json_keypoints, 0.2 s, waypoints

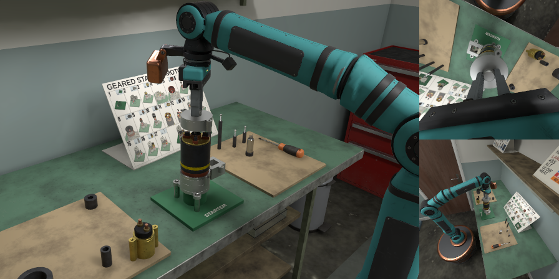R 572 11 293, 0 0 -100, -42 91 0, 25. Base. Camera 8 739 654, 52 -73 -44, -80 -59 4
{"arm": {"points": [572.7, 10.5, 413.5, 582.0, -9.7, 293.4, 562.8, 31.4, 293.6]}, "base": [0.0, 0.0, 0.000]}

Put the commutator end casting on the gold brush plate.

{"arm": {"points": [572.8, 10.7, 411.7, 579.5, -3.7, 291.6, 565.5, 25.9, 291.7]}, "base": [0.0, -0.2, 0.000]}
